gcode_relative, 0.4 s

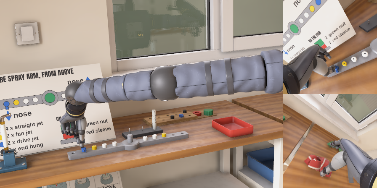R 555 -161 1052, 0 1 -100, 100 0 0, 96, tips 15 -12 123, 21 106 124, 4 106 125, -13 107 122, -28 104 102. L 476 770 841, -1 -1 -100, -98 -22 1, 17, tips 16 -25 123, 16 -70 125, 6 -44 74, -10 -40 66, -21 -39 59. Base. Camera -806 761 1314, 96 -16 -24, -18 -98 -6

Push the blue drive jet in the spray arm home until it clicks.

T2 G91 G1 X4.6 Y4.9 Z1.9 A0.2 B-1.0 C0.0 S19.8
T2 M100 (thumb) -0.4 0.9 0.5
